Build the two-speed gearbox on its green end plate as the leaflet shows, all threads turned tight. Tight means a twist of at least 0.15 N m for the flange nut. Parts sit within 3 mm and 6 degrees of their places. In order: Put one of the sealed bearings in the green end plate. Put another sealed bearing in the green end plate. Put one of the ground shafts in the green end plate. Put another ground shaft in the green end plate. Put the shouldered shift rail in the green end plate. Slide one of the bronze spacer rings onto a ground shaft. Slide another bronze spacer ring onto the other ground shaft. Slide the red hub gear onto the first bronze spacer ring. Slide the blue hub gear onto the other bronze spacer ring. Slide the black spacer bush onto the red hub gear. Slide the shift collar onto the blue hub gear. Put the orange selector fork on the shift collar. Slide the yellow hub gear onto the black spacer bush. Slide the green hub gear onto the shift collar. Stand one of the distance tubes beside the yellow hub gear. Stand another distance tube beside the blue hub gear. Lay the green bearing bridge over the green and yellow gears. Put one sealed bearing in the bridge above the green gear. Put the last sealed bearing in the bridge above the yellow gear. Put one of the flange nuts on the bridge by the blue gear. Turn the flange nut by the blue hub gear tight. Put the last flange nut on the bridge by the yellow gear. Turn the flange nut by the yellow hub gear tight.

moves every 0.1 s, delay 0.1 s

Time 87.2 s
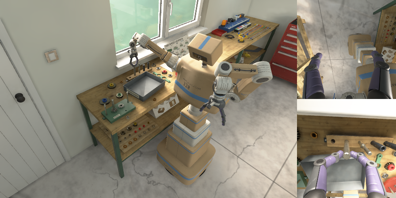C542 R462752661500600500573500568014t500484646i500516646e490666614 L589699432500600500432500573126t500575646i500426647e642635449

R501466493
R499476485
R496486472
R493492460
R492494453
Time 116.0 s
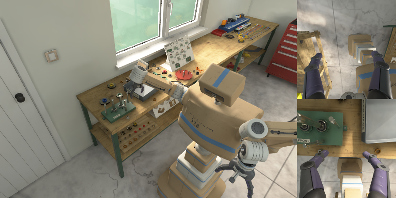C542 R476754547489599511573500568088t500445646i500550647e483664488 L587699337500600500432500574126t500575646i500426647e640635354

R539527524505500505500t500508500i500487488
R539527524505500504500t500508499i500488486
R539527525506500504500t500508496i500494492
R537527524506500505500t500508493i500497495
R537526523505500505500t500509490i500498498
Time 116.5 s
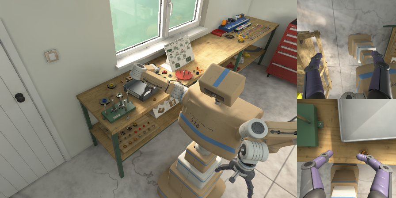C542 R495768559481596520573500568059t500456645i500532633e481673509 L587699338500600500432500574126t500575646i500426647e640635354

R533522520504500504500t500511489i500501500
R526518516504500503500t500507498i500497499
R519513511503500502500t500498501i500499499
R513507507t500499498
R507503504501500501500t500501494
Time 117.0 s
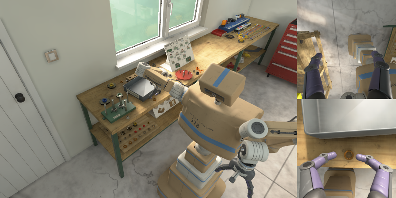C542 R511781570475593527573500568047t500466636i500530631e488685533 L587699338500600500432500574126t500575646i500426647e640635354

R504501502t500504495
Rt500502500i500496499
R502499500t500501500i500500501
Ri500497499
Rt500501498i500502500
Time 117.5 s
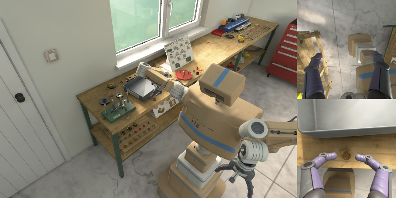C542 R512781571475593528573500568043t500469632i500528630e490687535 L587699337500600500432500574126t500575646i500426647e640635354

hold
Ri500502501
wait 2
R501507500
R501515500
R501517500
R501515499500501500500
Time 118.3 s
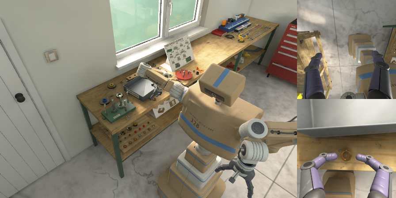C542 R512785571474593528573500568044t500470630i500530631e491688537 L587699337500600500432500574126t500575646i500426647e640635354

R501510499
R501505500
hold
R502500500
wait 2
Rt500512500i500489500
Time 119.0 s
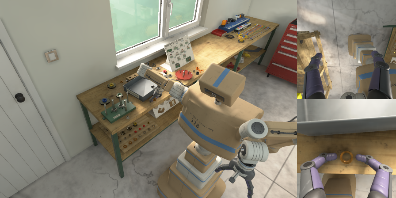C542 R512790571475593528574500567043t500470630i500529630e492690538 L587699337500600500432500574126t500575646i500426647e640635354

Rt500503500i500497500
Rt500504499i500494498
Rt500504498i500493497
hold
hold
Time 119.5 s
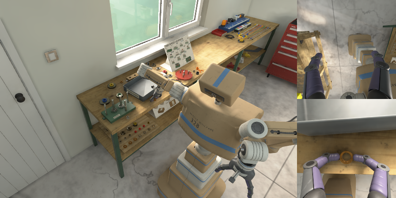C542 R512791571475593528574500567028t500477629i500522629e492690538 L587699338500600500432500574126t500575646i500426647e640635354

Rt500503500i500497500
Rt500501500i500499500
hold
R500494499
R498486498t500502500i500497500
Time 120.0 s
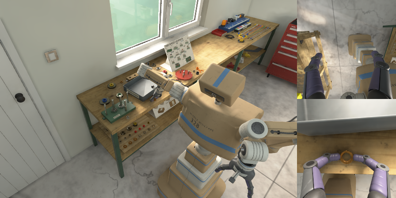C542 R512790570475593528574500567029t500477629i500523629e492690538 L587699337500600500432500574126t500575646i500426647e640635354

R492479495500502501500
R483474489500504501500
R474472484500505500500
R466470480500506500500t500503499i500496498
R463471477500507500500i500495498
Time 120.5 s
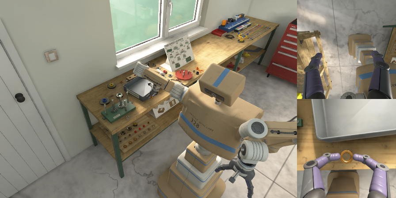C542 R502778565476593529578500563028t500477630i500523630e486680526 L587699337500600500432500574126t500575646i500426647e640635354

R462473476500508500500t500504499i500494498e489475431
R461475477500508500500t500502499i500496499e495481432
R460475477500508500500
R460476477499508500500
R459476475499508500500
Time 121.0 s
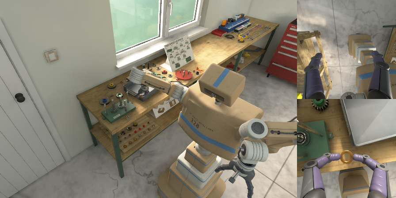C542 R480765552481593533586500551028t500478630i500522630e481668491 L587699337500600500432500574126t500575646i500426647e640635354

R461477476500508500500
R461477477500508501500
R459478476500508501500
R459480476500508501500e509496483
R459483475499508501500e506496490
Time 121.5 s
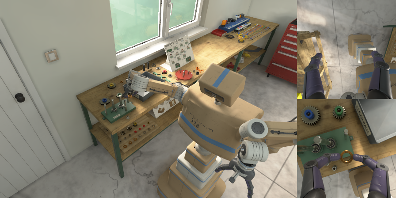C542 R458753539486593535593500537028t500478630i500522630e486666469 L587699337500600500432500574126t500575646i500426647e640635354

R459487475499507501500e502499497
R462490478500507500500e499501501
R468492481500506500500
R475494485500505501500
R484495490500503501500
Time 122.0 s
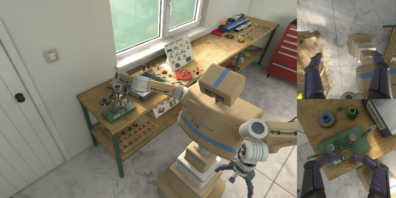C542 R437748527491593537597500525028t500478630i500522630e487665467 L587699337500600500432500574126t500575646i500426647e640635354

R492496494499502501500
R496497497
R499498499
hold
hold
hold
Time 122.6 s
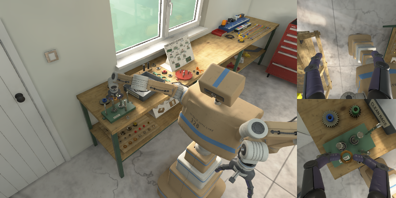C542 R433747524491593536598501522028t500478630i500522630e486665469 L587699337500600500432500574126t500575646i500426647e640635354

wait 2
R497500504
R491503507
R487505511
R486506512500500500500
R490508509
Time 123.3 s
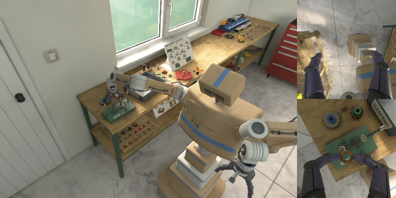C542 R429749527491593536598500522028t500478630i500522630e484668473 L587699337500600500432500574126t500575646i500426647e640635354

R495509504
R499507501
R501507500
R501510500
R502515501
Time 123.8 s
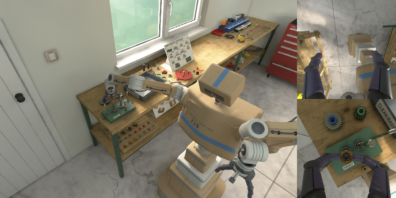C542 R426754530492593536598500522028t500478630i500522630e481672477 L587699337500600500432500574126t500575646i500426647e640635354

R502521500
R502526500
R501530500
R501530500
R502527500
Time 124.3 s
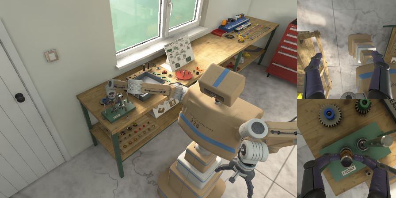C542 R426768530492593536598500522028t500478630i500522630e478680477 L587699337500600500432500574126t500575646i500426647e640635354

R502523500i500496498
R502516500
R502510500
R502505500
R501502500
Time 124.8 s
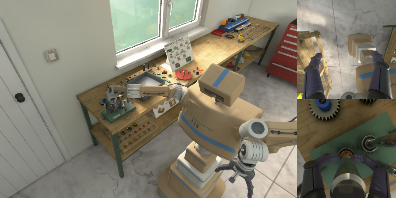C542 R426780530492593536598500522028t500477630i500522630e476689478 L587699337500600500432500574126t500575646i500426647e640635354

R501500500
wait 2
Rt500501500i500498500
Rt500501500i500499500
Rt500498500i500502500
Rt500495500i500504500
Rt500495500i500505500
hold
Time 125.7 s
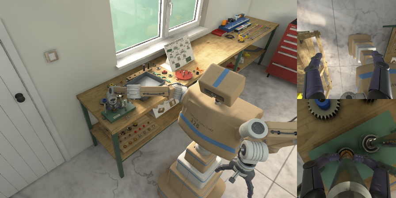C542 R426781530491593536598500522032t500475630i500524630e476689478 L587699337500600500432500574126t500575646i500426647e640635354

Rt500497501
Rt500498500
Rt500498500
hold
hold
Rt500501500i500501500
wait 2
R502490500t500498500i500502500
R502480500t500498500
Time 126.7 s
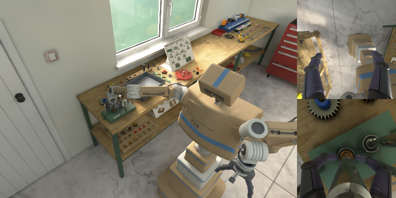C542 R426781530492593536598500522040t500471630i500528630e476689478 L587699337500600500432500574126t500575646i500426647e640635354

R502468499
R501458500
R501453500
R502452500
R501460500500498499500e508475504
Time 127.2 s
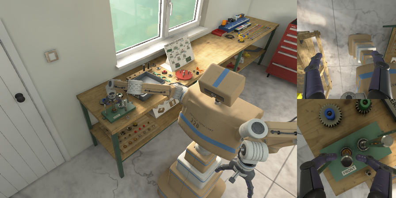C542 R426763530491593536597501522043t500470630i500530630e479678477 L587699337500600500432500574126t500575646i500426647e640635354

R499468500499494499500
R496480500498487498500
R492487499498478498500
R489491498497471498500
R488492498497467498500
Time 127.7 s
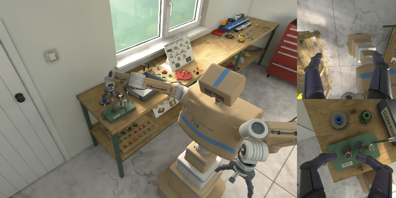C542 R423749529487594532591499541044t500469630i500530630e482669479 L587699337500600500432500574126t500575646i500426647e640635354

R488492499497465500500
R487491499498464501500
R487491498499464502500
R488492498500465503500
R489492499501469504500
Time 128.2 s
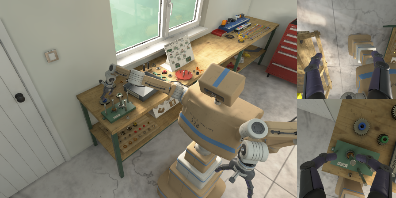C542 R415745528472595514546501589044t500469630i500530630e480669488 L587699337500600500432500574126t500575646i500426647e640635354

R491493499502474504500
R494495499501482503500
R497496499500489502500
R499497500500494502500
R501498500
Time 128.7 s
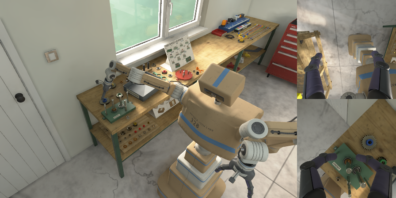C542 R410743527463593502506500600044t500469630i500530630e480670495 L587699337500600500432500574126t500575646i500426647e640635354

hold
hold
hold
B497498500
B492494500
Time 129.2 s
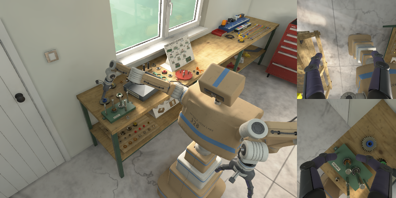C542 R409743527462593502504500600044t500469630i500530630e480670495 L587699337500600500432500574126t500575646i500426647e640635354

B486489500
B480484500
B474480500
B470477500
B465473500
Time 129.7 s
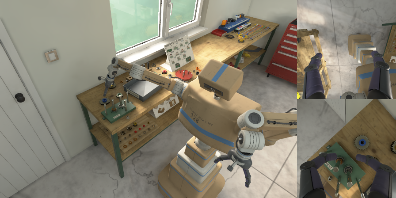C542 R412743540462593501504500600044t500469630i500530630e482670506 L589699351500600500432500574126t500575646i500426647e642635365

B460470499
B458468499
B455465500
B451462500
B451462499
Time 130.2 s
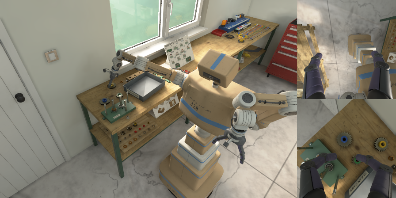C542 R417743569462593502504500600044t500469630i500530630e486670533 L594699379500600500432500574126t500575646i500426647e647635392

B451463499
B450462500
B451462500
B453463500
B456466499
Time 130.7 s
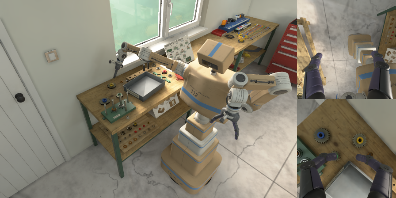C542 R423743603462593502504500600044t500469630i500530630e492670567 L600699413500600500432500574126t500575646i500426647e652635425

B458468499
B461470500
B466474500
B471478500
B475481500
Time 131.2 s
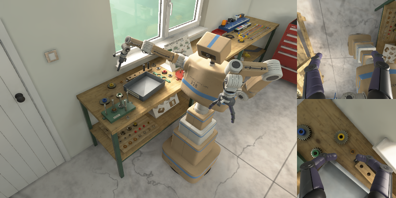C542 R427743629462593502504500600044t500469630i500530630e497670594 L604699439500600500433500574126t500575646i500426647e657635452

B482485500
B487489500
B492494500
hold
hold
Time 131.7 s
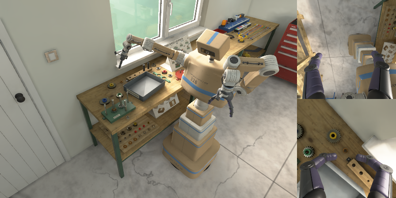C542 R429743639463593502504500600044t500469630i500530630e499670606 L605699449500600500433500574126t500575646i500426647e659635464

hold
hold
hold
hold
hold
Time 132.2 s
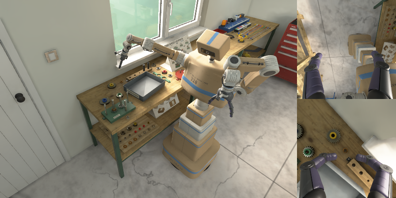C542 R429743639462593502504500600044t500469630i500530630e499670606 L606699449500600500433500574126t500575646i500426647e659635465

hold
R500505499
R499511498
R499511498
R501508498
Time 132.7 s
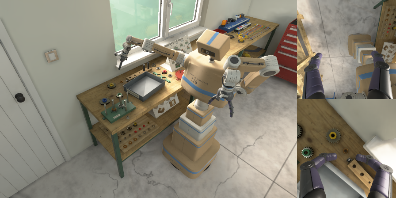C542 R428747638463593502504500600044t500469630i500530630e498672606 L606699449500600500433500574126t500575646i500426647e659635464

R501504499
R501502499
hold
hold
hold
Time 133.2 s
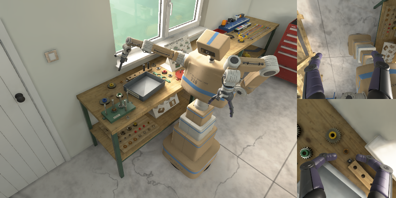C542 R428749638462593502504500600044t500469630i500530630e498674605 L606699448500600500433500574126t500575646i500426647e659635464

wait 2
R506504496
R509511493
R509519492
R508525493500499500500
R506530496
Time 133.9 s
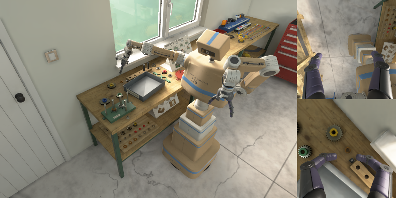C542 R431756635462593502504500600044t500469630i500530630e497676601 L606699448500600500433500574126t500575646i500426647e659635464

R504531497
R503531499
R502532499
R499531502
R496529506
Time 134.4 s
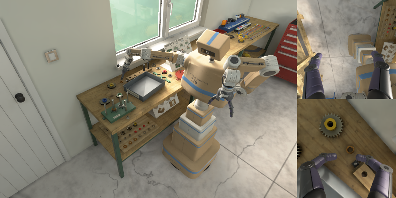C542 R431774634463593501503500600044t500469630i500530630e494687598 L606699448500600500433500574126t500575646i500426647e659635464

R495528509
R494525509
R496519505
R499513502
R501508501
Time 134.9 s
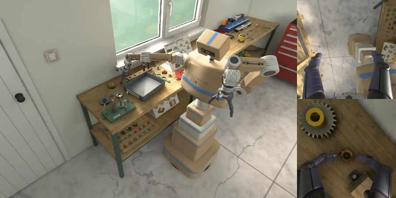C542 R428789638463593501503500600044t500469630i500530630e493699606 L606699449500600500433500574126t500575646i500426647e659635464

R502503500
hold
R502499500i500500501
hold
Rt500500501
Ri500501501
hold
Rt500507501i500495501
Rt500503500i500499500
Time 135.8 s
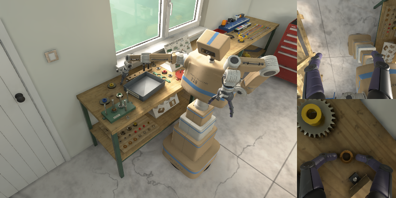C542 R428790638462593501503500600043t500470630i500530630e493701607 L606699448500600500433500574126t500575646i500426647e659635464

Rt500503499i500496499
Rt500504498i500493497
Ri500492497
Rt500504499i500493498
Rt500503500i500495500
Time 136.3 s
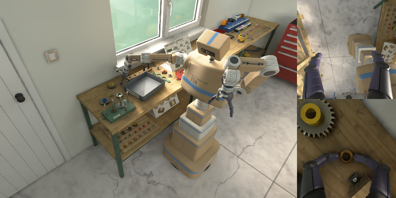C542 R428791638463593501503500600030t500476628i500523628e493701607 L605699449500600500433500574126t500575646i500426647e659635464

Rt500502500i500498501
Ri500500501
R502497499t500501500
R503490497t500502500i500498500
R505481496e500483492
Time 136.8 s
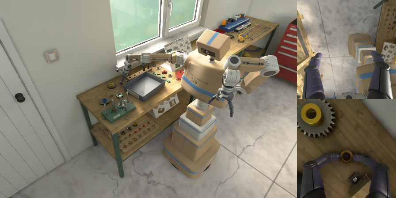C542 R428790638462593501503500600029t500477629i500523629e493701607 L606699449500600500433500574126t500575646i500426647e659635464

R507469494i500497499
R508459493t500502500i500496499
R506451495t500503499i500495498
R503448498
R501448500t500504499i500494498
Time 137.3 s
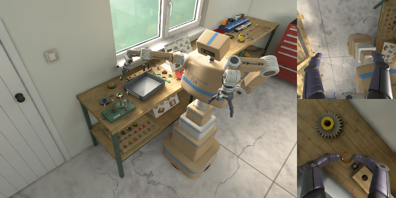C542 R431773635462593501503500600028t500477630i500522630e494688600 L606699448500600500433500574126t500575646i500426647e659635465

R502456499i500493497
R502468493500498499500t500505498
R502478485500495499500i500492497
R503487475500491500500
R504493464500487500500t500505498
